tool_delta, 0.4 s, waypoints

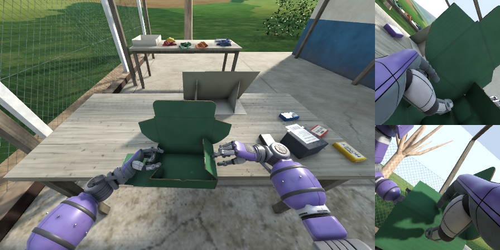R 114 421 257, -85 53 0, -53 -85 0, 29, tips 15 17 125, 15 78 125, 6 44 74, -10 40 66. L -114 442 275, 100 3 1, 1 11 -99, 26, tips 23 -20 124, 17 -79 126, 6 -44 73, -10 -41 65. Base. Head 0 43. Camera 1291, 0 68 73, 100 0 0

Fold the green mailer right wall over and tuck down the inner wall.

R498501509531500500499t500500500i500499500m500500501r500500500 L495502500499500498507t492507500i498500500m500500500r500500500 B499500500 E496499
